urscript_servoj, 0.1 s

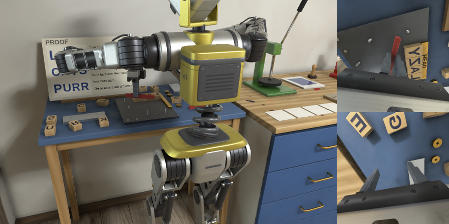R joints 100 41 -111 96 -83 75 -122, 468 -188 77, 0 1 -100, 8 100 1, 74. L joints 73 46 -79 121 79 -95 -42, 360 151 69, -1 0 -100, 90 -44 -1, 11. Torso joints 427. Base. Camera -779 378 490, 87 -29 -41, -32 -95 1
servoj([1.7480, 0.7091, -1.9286, 1.6784, -1.4553, 1.3134, -2.1271]) # right
rq_move(84) # right
servoj([1.2668, 0.7988, -1.3809, 2.1167, 1.3789, -1.6560, -0.7343]) # left
rq_move(230) # left
set_torso([0.427])
set_base([0.000, 0.000, 0.0000])

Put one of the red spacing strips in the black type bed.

servoj([1.7516, 0.7062, -1.9301, 1.6755, -1.4555, 1.3215, -2.1345]) # right
servoj([1.2676, 0.6827, -1.3803, 2.0427, 1.3615, -1.6653, -0.3618]) # left
rq_move(253) # left
set_torso([0.426])
set_base([0.000, 0.000, 0.0001])
